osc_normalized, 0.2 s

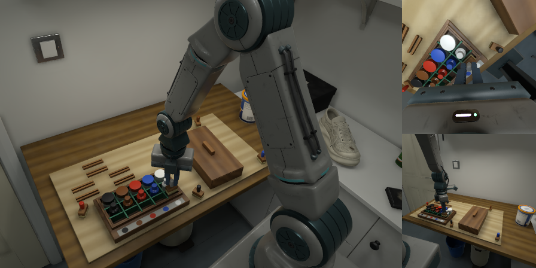R 443 14 96, 0 0 -100, -74 -68 0, 12. Base. Camera -8 389 787, 52 -55 -65, -67 -74 9

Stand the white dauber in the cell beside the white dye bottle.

[-0.001, 0.002, -0.083, 0.000, 0.000, 0.000, 0.84, 0.000, 0.000, 0.000]
